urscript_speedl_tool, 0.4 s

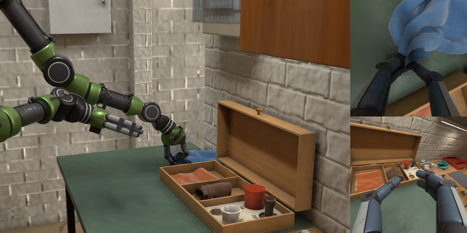R -115 345 1307, 95 29 -15, -6 -29 -96, 32, tips 0 -25 145, 12 24 147, -12 24 147. L 10 560 1655, 15 95 27, 98 -12 -14, 0, tips 0 5 146, 12 -4 148, -12 -4 147. Base. Camera 586, 0 23 97, 100 0 0

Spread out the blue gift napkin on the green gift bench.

speedl(in_tool([0.000, 0.000, 0.000, 0.00, 0.00, 0.00]), a=5) # right
rq_move(189) # right
set_thumb([0.000, 0.000, 0.000]) # right
set_index([0.000, 0.000, 0.000]) # right
set_middle([0.000, 0.000, 0.000]) # right
speedl(in_tool([0.000, 0.000, 0.000, 0.00, 0.00, 0.00]), a=5) # left
rq_move(255) # left
set_thumb([0.000, 0.000, 0.000]) # left
set_index([0.000, 0.000, 0.000]) # left
set_middle([0.000, 0.000, 0.000]) # left
set_base([0.000, 0.000, 0.000])
